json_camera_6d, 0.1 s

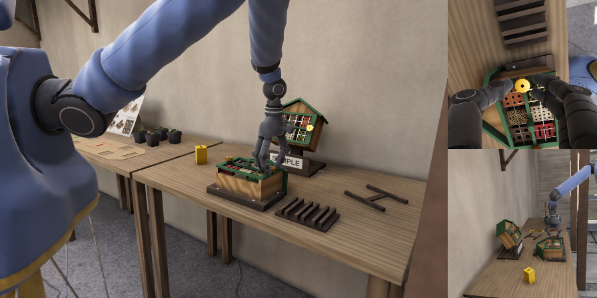R 167 57 1027, 1 96 28, -82 17 -55, 34, tips 0 -29 176, 15 27 178, -15 27 178. Base. Camera 480, -1 -96 -28
{"arm": {"position": [0.167, 0.057, 1.027], "rotation": [0.576, 0.222, -0.786, -0.817, 0.170, -0.551], "gripper": 0.034, "thumb": [0.000, -0.029, 0.176], "index": [0.015, 0.027, 0.178], "middle": [-0.015, 0.027, 0.178]}, "base": [0.000, 0.000, 0.000]}

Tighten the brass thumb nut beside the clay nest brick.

{"arm": {"position": [0.167, 0.057, 1.028], "rotation": [0.859, 0.140, -0.493, -0.512, 0.251, -0.822], "gripper": 0.034, "thumb": [0.000, -0.030, 0.177], "index": [0.015, 0.027, 0.178], "middle": [-0.015, 0.027, 0.178]}, "base": [0.000, 0.000, 0.000]}
